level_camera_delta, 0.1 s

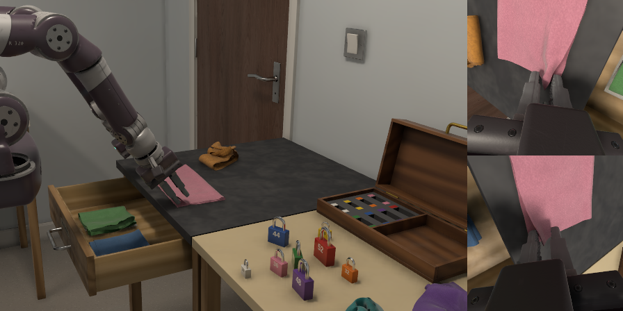R -125 514 1242, 48 84 26, 74 -54 39, 18. L -231 513 1460, 48 84 25, -74 55 -39, 18. Base. Camera 1363, 1 31 95, 100 -2 0

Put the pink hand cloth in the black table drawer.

R487495494500502503500 L488495493498499502500
